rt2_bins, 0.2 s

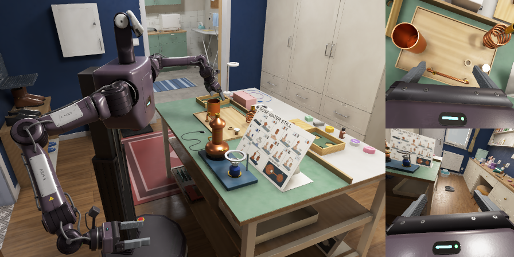R 226 -540 964, 90 40 -18, 44 -84 32, 110. L 421 603 1005, 34 31 -89, 67 -74 0, 110. Base. Camera 476 -1133 1634, -12 89 -45, 99 12 -3

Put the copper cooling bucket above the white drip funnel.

0 128 128 128 128 128 128 0 114 163 122 133 122 145 0 128 128 128
